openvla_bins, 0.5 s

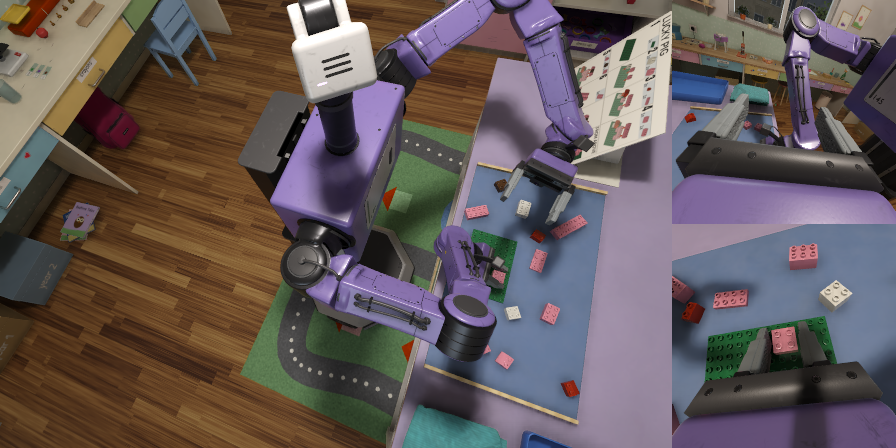R 457 147 1006, 77 47 43, -36 88 -30, 40. L 419 -38 780, -53 83 -18, -84 -50 21, 94. Base. Camera 1077, -13 -37 -92

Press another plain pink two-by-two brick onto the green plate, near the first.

127 124 120 128 128 128 109 128 128 128 128 128 128 255 128 128 128
